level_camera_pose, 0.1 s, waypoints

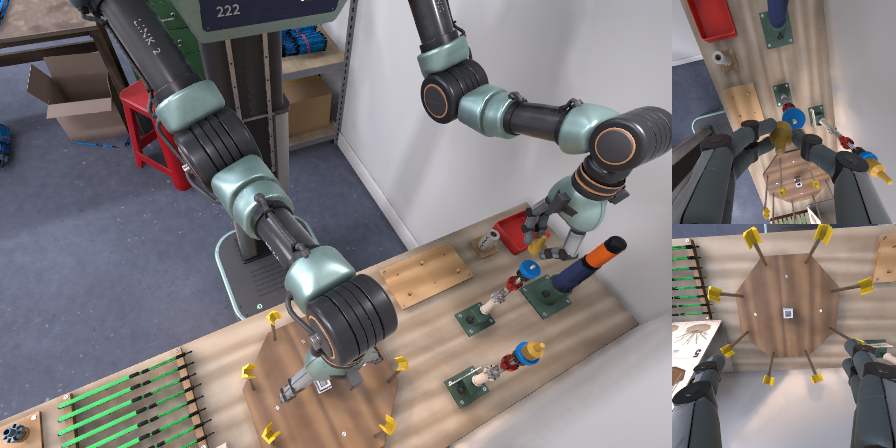R 47 595 133, 0 100 0, 90 0 45, 126, tips 0 -75 146, 12 74 147, -12 74 147. L 410 531 340, 3 100 -7, 18 -7 -98, 14, tips 0 15 145, 12 -16 146, -12 -17 146. Base. Camera 1633, 7 82 56, 100 -9 0
R512649283500600500590500545126t500500500i500500500m500500500 L602633335503600493518493402014t500500500i500500500m500500500 B500500500

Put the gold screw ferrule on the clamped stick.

L603634331500600499524499403000t500486494i500510496m500513495
